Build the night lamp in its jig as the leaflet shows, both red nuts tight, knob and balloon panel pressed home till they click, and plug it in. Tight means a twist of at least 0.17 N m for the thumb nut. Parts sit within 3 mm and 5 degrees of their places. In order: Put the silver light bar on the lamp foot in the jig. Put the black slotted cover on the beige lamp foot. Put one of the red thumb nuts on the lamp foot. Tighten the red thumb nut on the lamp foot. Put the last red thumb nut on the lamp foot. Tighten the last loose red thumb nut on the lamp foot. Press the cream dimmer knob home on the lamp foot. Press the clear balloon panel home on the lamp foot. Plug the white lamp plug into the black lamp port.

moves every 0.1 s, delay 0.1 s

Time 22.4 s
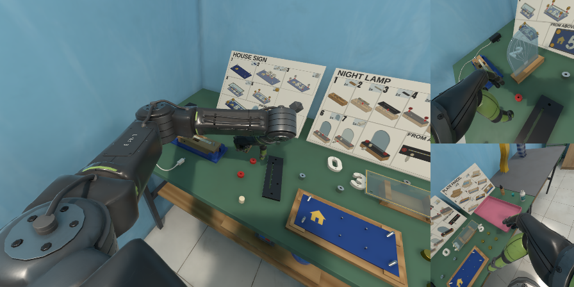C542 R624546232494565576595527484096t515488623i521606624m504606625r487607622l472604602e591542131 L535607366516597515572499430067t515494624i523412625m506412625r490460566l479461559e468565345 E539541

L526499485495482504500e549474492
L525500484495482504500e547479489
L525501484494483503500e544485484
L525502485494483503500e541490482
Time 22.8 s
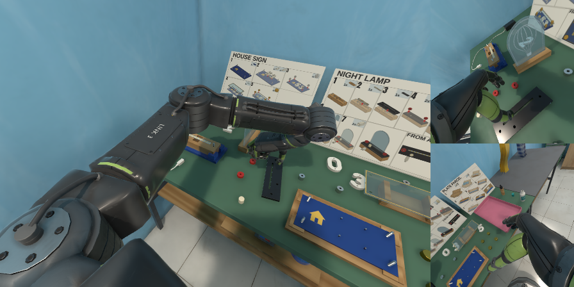C542 R624547232494565576595527484096t515488623i521606624m504606625r487607622l472604602e590542131 L546607359506599512588500453067t515494624i523412625m506412625r490460566l479461559e489553342 E539541

L521508487495486502500e537492482
L514519493497491501500e525499486
L505522498499495501500e515504491
L500512500e505501496
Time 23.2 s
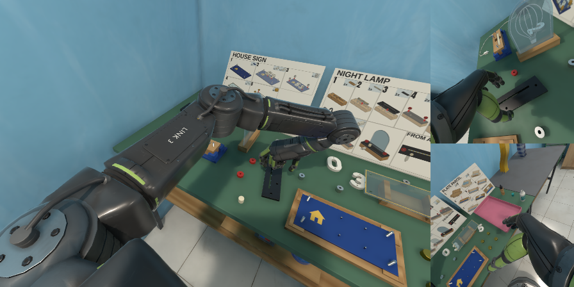C542 R624547232494565576595527484096t515488623i521606624m504606625r487607622l472604602e591542131 L554611355502600507595500469067t515494624i523412625m506412625r490460566l479461559e504550335 E539541

L499502500
hold
hold
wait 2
L498499500
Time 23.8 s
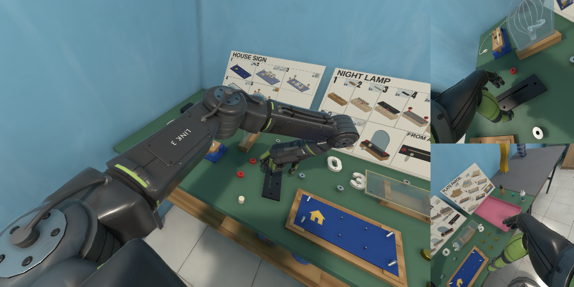C542 R624547232494565576595527484096t515488623i521606624m504606625r487607622l472604602e591542131 L554614355502600507596500471067t515494624i523412625m506412625r490460566l479461559e506550334 E539541

hold
hold
hold
L497507502
L496515503501500500500
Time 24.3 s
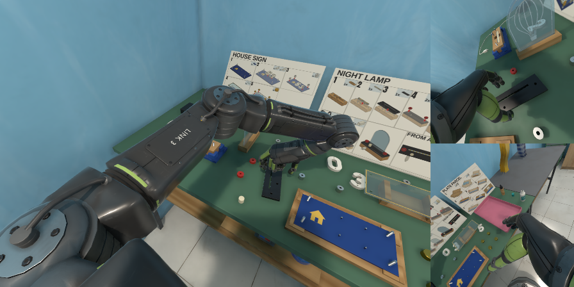C542 R624547232494565576595527484096t515488623i521606624m504606625r487607622l472604602e591542131 L554614355502600507596500471067t515494624i523412625m506412625r490460566l479461559e506550334 E539541

L497518503
L498516503
L499513502
L499511501t500494500i500505500m500505500
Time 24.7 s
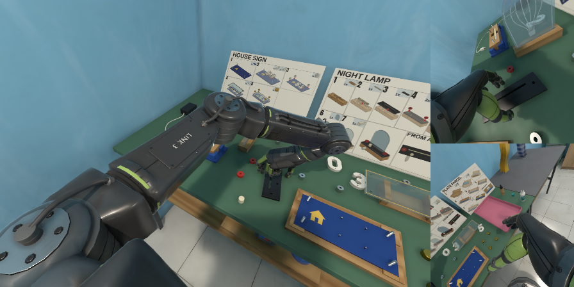C542 R624547232494565576595527484096t515488623i521606624m504606625r487607622l472604602e591542131 L553621356501600507596501471067t515494624i523412625m506412625r490460566l479461559e506554334 E539541

L499506500
Lm500505500
L500501499500500499500t500495500i500505500m500505500
L500501500500499499500t500495500i501505500m500505500
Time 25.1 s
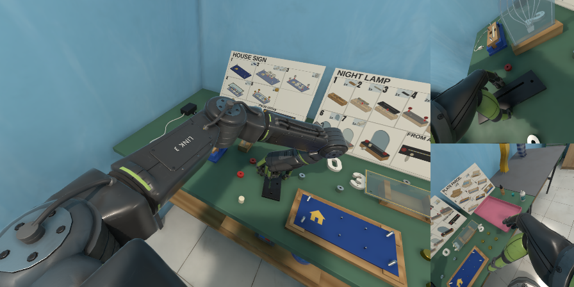C542 R624547232494565576595527484096t515488623i521606624m504606625r487607622l472604602e591542132 L553624357501600508596501471058t515489624i523417625m506415625r490460566l479461559e506556334 E539541

L500501500500500499500
Lt500501500i500499500m500505500
hold
hold
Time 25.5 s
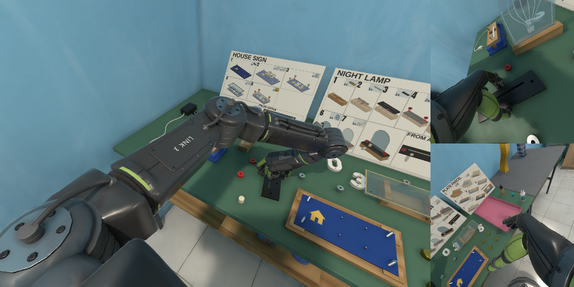C542 R624547232494565576595527484096t515488623i521606624m504606625r487607622l472604602e591542131 L553624357502600508596501471055t515488624i524418626m506418625r490460566l479461559e506556334 E539541

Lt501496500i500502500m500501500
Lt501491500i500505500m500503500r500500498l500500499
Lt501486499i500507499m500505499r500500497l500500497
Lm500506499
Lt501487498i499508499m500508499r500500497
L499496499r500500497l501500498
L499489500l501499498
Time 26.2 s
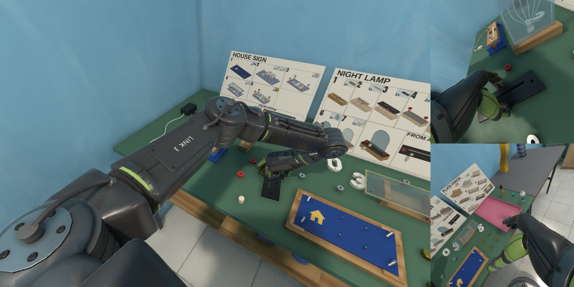C542 R624547232494565576595527484096t515488623i521606624m504606625r487607622l472604602e591542131 L553624357502600508596501471052t515486624i524419625m506419624r490460563l479461557e506556334 E539541

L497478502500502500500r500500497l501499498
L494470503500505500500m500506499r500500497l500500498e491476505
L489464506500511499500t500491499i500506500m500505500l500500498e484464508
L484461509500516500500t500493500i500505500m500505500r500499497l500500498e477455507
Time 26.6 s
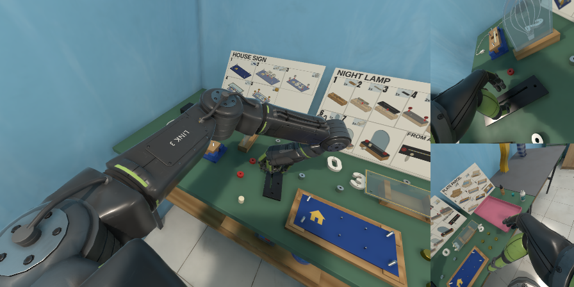C542 R624547232494565576595527484096t515488623i521606624m504606625r487607622l472604602e591542131 L552616357502600508594501467034t516475623i523427625m506426624r490460560l479460554e503550335 E539541

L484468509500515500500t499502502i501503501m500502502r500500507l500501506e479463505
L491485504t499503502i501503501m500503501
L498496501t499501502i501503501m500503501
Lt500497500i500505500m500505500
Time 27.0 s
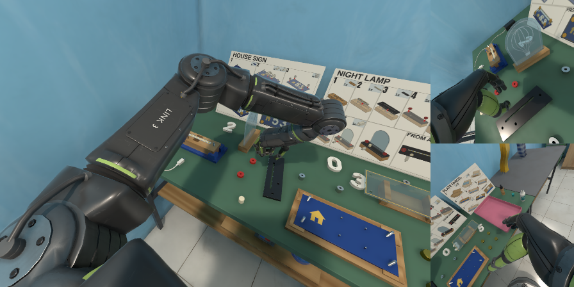C542 R624547232494565576595527485096t515488623i521606624m504606625r487607622l472604602e591542131 L547604360504600508587500450028t515473624i524431625m506429625r491460563l479461557e496536338 E539541

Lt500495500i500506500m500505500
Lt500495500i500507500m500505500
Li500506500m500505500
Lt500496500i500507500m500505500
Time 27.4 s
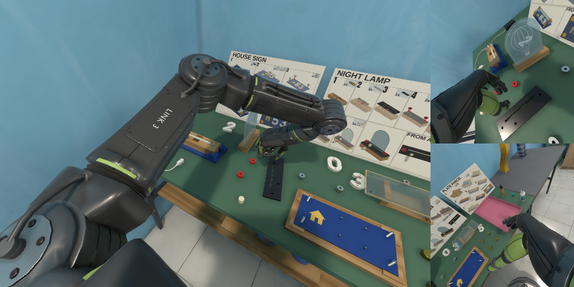C542 R624547232494565576595527484096t515488623i521606624m504606625r487607622l472604602e591542131 L547604360504600507587501450018t515469624i524437626m506435625r491460566l479461559e496536338 E539541

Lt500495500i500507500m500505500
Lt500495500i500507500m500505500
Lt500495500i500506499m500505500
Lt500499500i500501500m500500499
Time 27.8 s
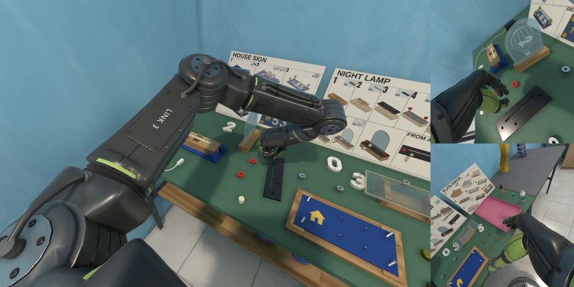C542 R624547232494565576595527484096t515488623i521606624m504606625r487607622l472604602e591542131 L547604360504600507587501451007t515465625i524444626m506440625r491460566l479461559e496537338 E539541

L500503499500499500500t500515500i500483501m500486500
L503508498499497500500t500527500i500469500m500478500
L505511497498495501500t500530500i501470500m500474501
L506511497499495501500i499479498m500481500
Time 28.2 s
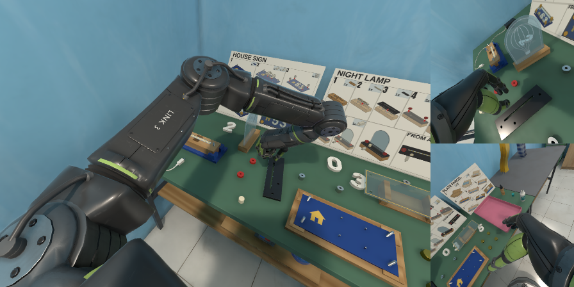C542 R624547232494565576595527484096t515488623i521606624m504606625r487607622l472604602e591542131 L548606360503600507588500452026t515474625i524434627m506432625r491460566l479461559e497538337 E539541

L505511498499495501500
L505511498499495501500i499496499
L505511497499495501500
L505511497499496501500
